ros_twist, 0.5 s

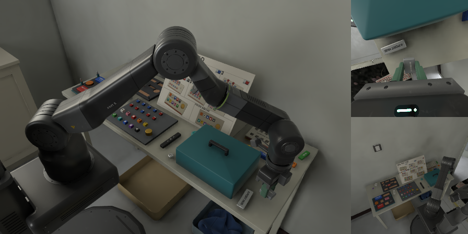R 445 -543 63, 0 0 -100, 99 -15 0, 29. Base. Camera -116 -669 759, 57 54 -62, 68 -73 -1

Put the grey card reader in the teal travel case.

twist: {linear: {x: -0.011, y: 0.211, z: 0.108}, angular: {x: 0.00, y: -0.01, z: 0.04}}
gripper: {position: 0.019}
cmd_vel: {linear: {x: 0.000, y: 0.000}, angular: {z: 0.000}}
